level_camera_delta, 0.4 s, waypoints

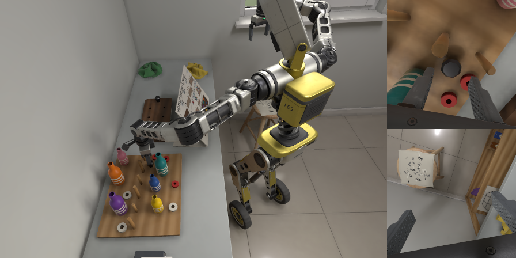R 357 641 1358, 0 100 0, -87 0 -49, 110. L -270 913 683, 0 100 0, -27 0 96, 50. Base. Camera 1003, -4 73 69, 100 5 0

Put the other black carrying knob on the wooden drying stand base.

L501547500500500500500 B500500500
